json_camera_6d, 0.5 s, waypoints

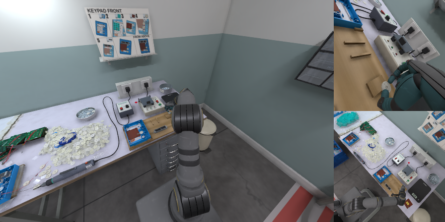R 20 13 794, 0 75 66, -76 -43 49, 9, tips 15 23 91, 15 53 92, 5 37 55. Base. Head -29 41. Camera 580, 0 -76 -66
{"arm": {"position": [0.020, 0.013, 0.794], "rotation": [-0.653, 0.499, -0.570, -0.757, -0.427, 0.494], "gripper": 0.009, "thumb": [0.015, 0.023, 0.091], "index": [0.015, 0.053, 0.092], "middle": [0.005, 0.037, 0.055]}, "base": [0.000, 0.000, 0.000], "head": [-0.507, 0.715]}

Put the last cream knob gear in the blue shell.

{"arm": {"position": [-0.101, 0.101, 0.691], "rotation": [-0.196, 0.638, -0.745, -0.981, -0.129, 0.147], "gripper": 0.000, "thumb": [0.015, 0.026, 0.089], "index": [0.015, 0.049, 0.090], "middle": [0.005, 0.037, 0.056]}, "base": [0.000, 0.000, 0.000], "head": [-0.506, 0.715]}
